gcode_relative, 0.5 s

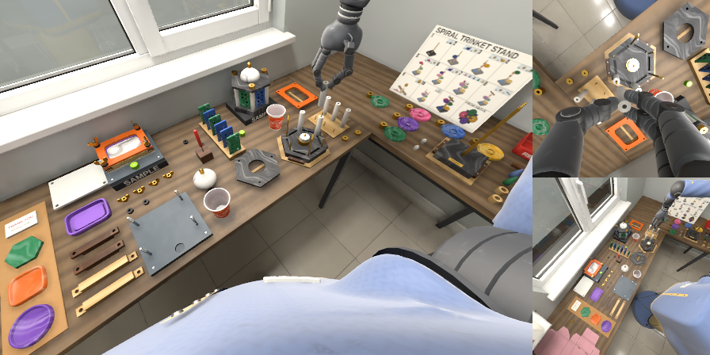R 726 -347 254, 2 6 -100, 21 97 6, 7, tips 0 -15 176, 15 14 178, -15 15 178. Base. Camera 125 -20 648, 55 -10 -83, -19 -98 0

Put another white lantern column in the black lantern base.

G91 G1 X-4.3 Y105.6 Z1.3 A0.1 B-0.2 C-0.1 S0.0
